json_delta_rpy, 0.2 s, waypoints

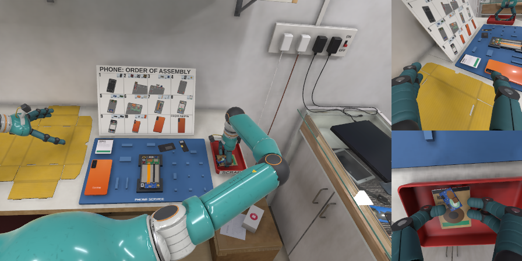R 496 -523 8, 1 0 -100, 100 -9 1, 35, tips 0 -27 130, 12 25 131, -12 25 131. L 580 127 155, 43 -75 -50, -90 -40 -18, 126, tips 0 75 145, 12 -74 147, -12 -74 147. Base. Camera -247 -166 849, 73 -21 -65, -19 -98 11

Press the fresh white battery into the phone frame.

{"right": {"position": {"x": 0.4, "y": 0.3, "z": 15.0}, "grip": 0.30, "thumb": {"thumb_x": 0.0, "thumb_y": -2.0, "thumb_z": 0.1}, "index": {"index_x": 0.0, "index_y": 2.2, "index_z": 0.1}, "middle": {"middle_x": 0.0, "middle_y": 2.7, "middle_z": 0.1}}, "left": {"position": {"x": -0.1, "y": 0.1, "z": 0.1}, "thumb": {"thumb_x": 0.0, "thumb_y": 0.1, "thumb_z": 0.1}}, "base": {"forward": -0.2, "left": -0.1, "turn_left": 0.0}}
